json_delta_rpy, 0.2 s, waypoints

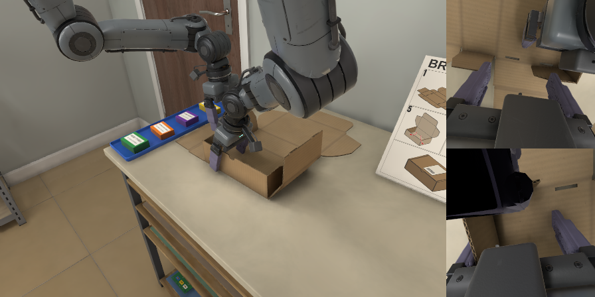R 359 74 17, 5 31 -95, 100 -9 2, 94. L 420 117 94, -1 -14 -99, -100 10 0, 90. Base. Camera -183 -434 560, 59 57 -57, 65 -76 -8

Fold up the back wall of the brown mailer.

{"right": {"position": {"x": -0.3, "y": -3.2, "z": -8.1}, "rotation": {"roll": -0.2, "pitch": 1.0, "yaw": 0.0}}, "left": {"position": {"x": 42.5, "y": -4.2, "z": 12.6}, "rotation": {"roll": 0.1, "pitch": 0.0, "yaw": 1.2}}, "base": {"forward": 0.1, "left": 0.4, "turn_left": 0.0}}
